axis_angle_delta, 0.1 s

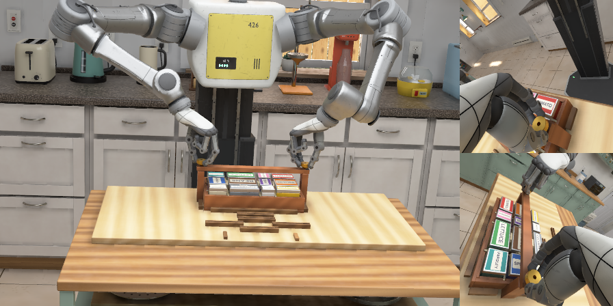R 535 -177 141, -1 0 -100, 53 85 -1, 17, tips 16 33 134, 25 67 135, 7 67 135, -11 47 60. L 570 116 141, 0 0 -100, 70 71 0, 17, tips 16 -33 134, 26 -67 135, 7 -66 135, -11 -47 60. Base. Camera 2473 -485 715, -94 19 -27, 18 98 5

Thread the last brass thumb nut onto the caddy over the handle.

right position: -0.1 0.0 -0.1; rotation: -0.01 -0.01 -1.00 23.0; gripper: 0.2; thumb: -0.1 1.7 -0.6; index: -0.1 -0.9 -0.3; middle: 0.0 -0.9 -0.4; ring: 0.0 0.0 0.0
left position: -0.1 0.0 0.0; rotation: 0.02 0.01 -1.00 21.2; gripper: 0.2; thumb: -0.2 -1.6 -0.5; index: -0.2 0.8 -0.2; middle: -0.1 0.7 -0.3; ring: 0.0 0.0 0.0
base: 0.0 0.0 0.0
